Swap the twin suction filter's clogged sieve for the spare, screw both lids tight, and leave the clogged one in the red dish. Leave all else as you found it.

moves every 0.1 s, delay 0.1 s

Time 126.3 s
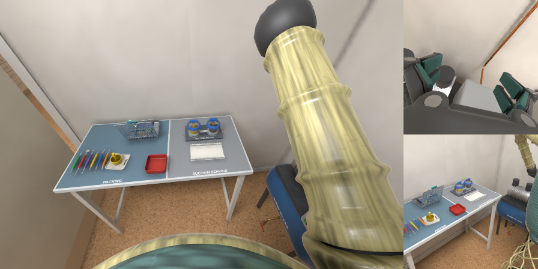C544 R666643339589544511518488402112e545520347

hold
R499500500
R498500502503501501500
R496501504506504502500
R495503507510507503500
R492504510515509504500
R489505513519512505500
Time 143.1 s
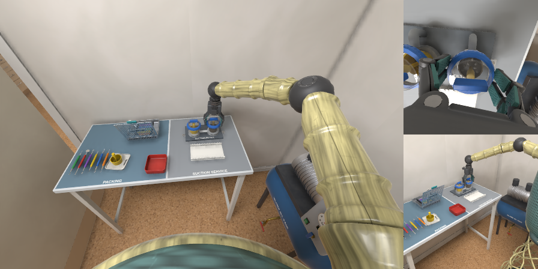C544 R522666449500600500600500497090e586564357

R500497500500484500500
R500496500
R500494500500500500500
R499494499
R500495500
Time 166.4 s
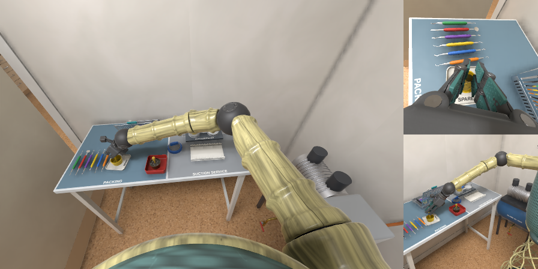C544 R380669389436573525537500593014e530587358

R503489500500501500500
R510479502500502500500e513485503
R519472505500503500500e521483505
R532471507500505500500e532481506
R543473509500507500500e540482506
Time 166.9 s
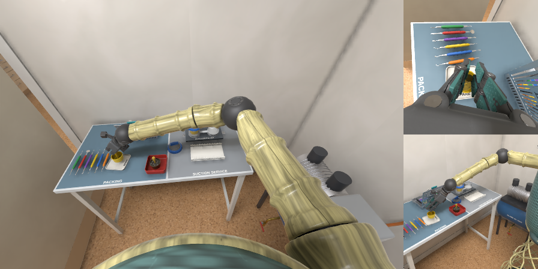C544 R385660390437573527540500592014e535580359

R549477511500510500500e545482504
R551485511499511500500e545489503
R552488512499511500500e545493501
R553486514500511500500e545490499
R554491512500510499500e546493497
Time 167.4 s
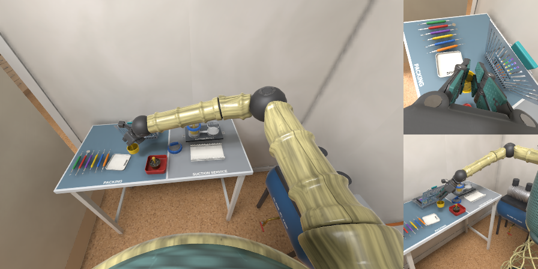C544 R411650396442572538555500583014e559574360

R553488514500510499500e543490496
R552490515499509500500e543492494
R552491517499509500500e543492492
R552491518500510500500e541493491
R551489520500510499500e537492491
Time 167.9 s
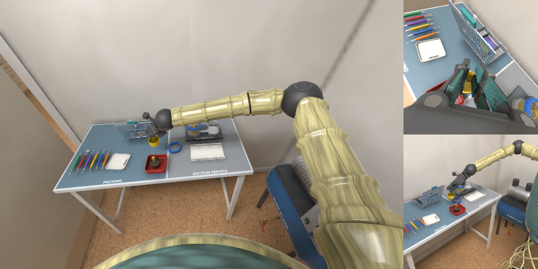C544 R439643403450573547569500572014e583568358

R550490521500509499500e535493490
R549491522500510500500e534495489
R549490524500510500500e533494488
R549488526500509500500e529491488
R547489527500509499500e528493488
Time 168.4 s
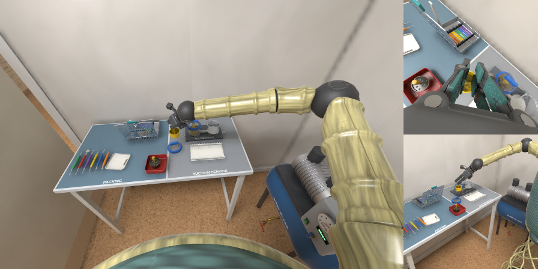C544 R467638415460573556581500558014e603565351

R546490527500510499500e524495489
R545490529500510500500e522494489
R546490531500510500500e521495489
R546492531500511500500e519497490
R545496531500511500500e515499492
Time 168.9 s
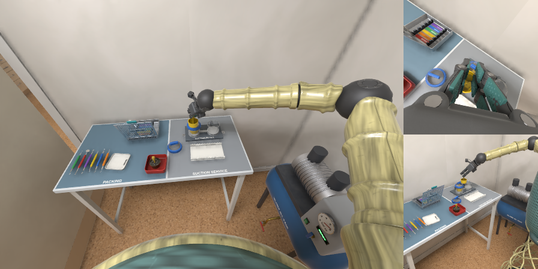C544 R493632430470573562590500543014e616562345

R544501531501512500500e512503494
R542507530501513499500e507506497
R537517526500512499500e504510499
R530525520500511500500e501514501
R518524512501508500500e499514502
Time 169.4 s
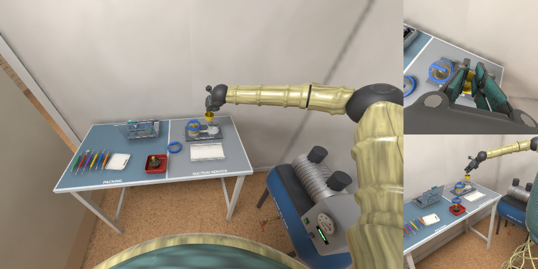C544 R516635446485573567597500523014e622564342

R508518506500505500500e498510502
R502510502e499506501
hold
hold
hold
